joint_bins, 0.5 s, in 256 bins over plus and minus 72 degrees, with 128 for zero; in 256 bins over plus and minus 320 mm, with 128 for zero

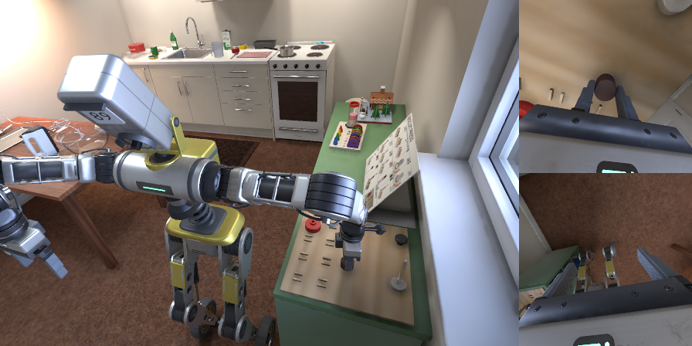R joints 116 44 -91 112 -66 99 -111, 373 -155 306, 0 0 -100, 0 -100 0, 110. L joints -45 123 -85 117 -94 -41 -71, -30 531 41, 0 0 -100, 98 17 0, 37. Torso joints 430. Base. Camera 574 522 831, -74 -32 -59, -33 94 -10

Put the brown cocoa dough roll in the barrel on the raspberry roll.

128 128 128 128 128 128 128 255 128 141 115 136 118 115 130 82 128 128 128 128
